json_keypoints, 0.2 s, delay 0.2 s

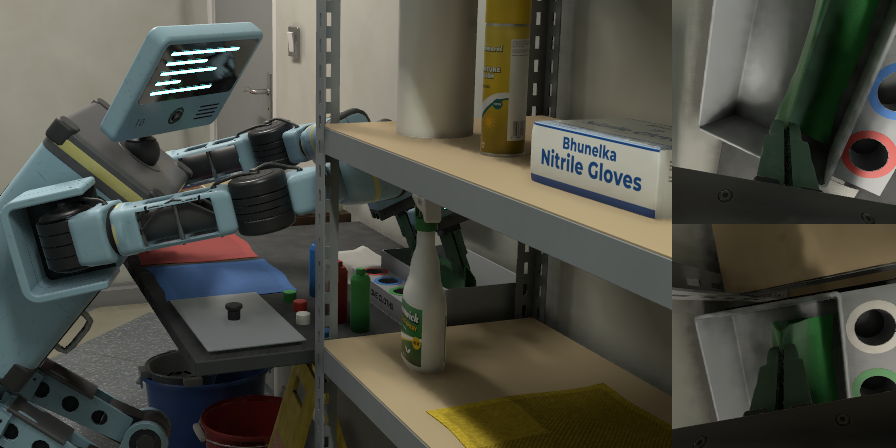R 762 -198 99, 32 -14 -94, -89 -40 -24, 3. L 697 -19 97, 36 5 -93, -86 -36 -35, 3. Base. Camera 533 -1975 576, 1 98 -22, 100 0 1
{"right": {"points": [723.8, -181.0, 211.3, 772.3, -193.4, 101.7, 752.2, -202.4, 96.1]}, "left": {"points": [654.6, -25.0, 208.9, 687.6, -23.1, 93.0, 707.3, -14.9, 101.0]}, "base": [0.0, 0.0, 0.000]}

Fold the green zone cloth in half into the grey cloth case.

{"right": {"points": [738.6, -178.1, 184.5, 797.0, -185.1, 79.4, 780.1, -193.4, 72.5]}, "left": {"points": [672.1, -13.3, 182.8, 715.8, -12.4, 70.6, 732.5, -5.0, 78.9]}, "base": [0.0, -0.1, 0.000]}
